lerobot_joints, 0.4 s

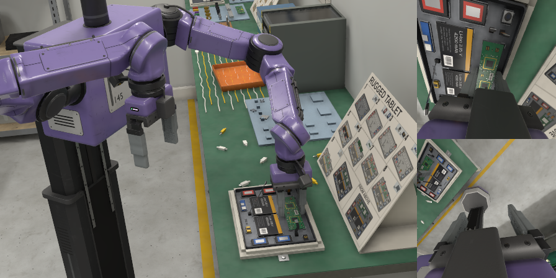R joints 154 66 48 129 -26 -110 89, 369 -249 333, 0 0 -100, 0 -100 0, 94. L joints 72 23 85 81 49 91 -23, 519 67 28, 0 0 -100, 83 56 0, 40. Torso joints 814. Base. Camera 1003 -1065 882, -47 75 -46, 87 49 -8
{"right_j1.pos": 153.5, "right_j2.pos": 66.0, "right_j3.pos": 47.6, "right_j4.pos": 128.5, "right_j5.pos": -26.1, "right_j6.pos": -110.2, "right_j7.pos": 89.1, "right_grip.pos": 100, "left_j1.pos": 72.4, "left_j2.pos": 23.3, "left_j3.pos": 85.2, "left_j4.pos": 81.2, "left_j5.pos": 48.7, "left_j6.pos": 90.7, "left_j7.pos": -22.7, "left_grip.pos": 43, "t1.pos": 814.1, "forward.pos": 0.0, "left.pos": 0.0, "turn_left.pos": 0.0}

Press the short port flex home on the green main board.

{"right_j1.pos": 153.4, "right_j2.pos": 66.0, "right_j3.pos": 47.6, "right_j4.pos": 128.4, "right_j5.pos": -26.2, "right_j6.pos": -110.2, "right_j7.pos": 88.9, "right_grip.pos": 100, "left_j1.pos": 77.6, "left_j2.pos": 22.4, "left_j3.pos": 86.0, "left_j4.pos": 82.3, "left_j5.pos": 50.9, "left_j6.pos": 95.5, "left_j7.pos": -23.9, "left_grip.pos": 43, "t1.pos": 814.1, "forward.pos": 0.0, "left.pos": 0.1, "turn_left.pos": 0.0}
